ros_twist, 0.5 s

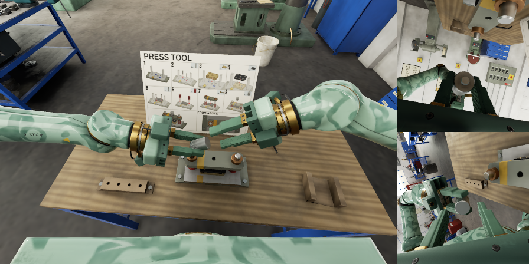R 330 -51 246, 1 86 -50, 0 -50 -86, 50. L 325 -1 217, -1 -96 -27, 100 -1 0, 29. Base. Head 0 54. Camera 124 0 551, 59 0 -81, 0 -100 0

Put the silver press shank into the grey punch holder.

right_twist: {linear: {x: -0.008, y: 0.062, z: -0.032}, angular: {x: -0.02, y: 0.00, z: 0.00}}
right_gripper: {position: 0.050}
left_twist: {linear: {x: 0.000, y: 0.000, z: 0.000}, angular: {x: 0.00, y: 0.00, z: 0.00}}
left_gripper: {position: 0.000}
cmd_vel: {linear: {x: 0.000, y: 0.000}, angular: {z: 0.000}}
head: {pan: 0.00, tilt: 0.00}
